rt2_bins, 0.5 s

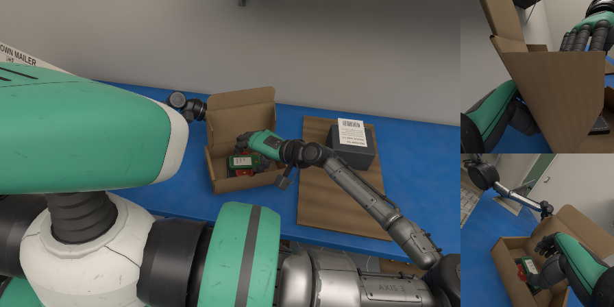R 450 -157 894, 21 37 -91, 42 80 42, 49, tips 15 15 124, 21 79 125, 4 79 125, -13 79 122, -27 82 109. L 564 -111 851, -16 -48 -86, -48 80 -36, 50, tips 15 -14 124, 21 -80 125, 4 -79 125, -13 -80 122, -27 -82 109. Base. Camera -81 -216 1513, 65 13 -74, 20 -98 0

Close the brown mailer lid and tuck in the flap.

0 116 122 115 70 158 124 111 128 126 128 128 128 128 128 128 128 128 128 128 128 128 128 128 128 128 128 128 128 122 128 128 128 128 128 128 128 128 128 128 128 128 128 128 128 128 128 128
